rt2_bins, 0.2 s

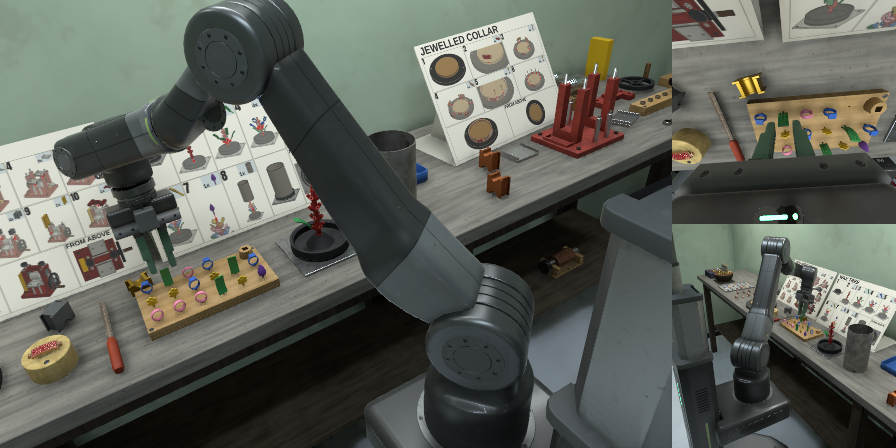R 521 321 71, -19 0 -98, 2 -100 0, 24. Base. Camera -280 338 584, 76 -35 -54, -47 -88 -10

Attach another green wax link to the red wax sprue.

0 128 128 119 126 129 128 200 128 128 128
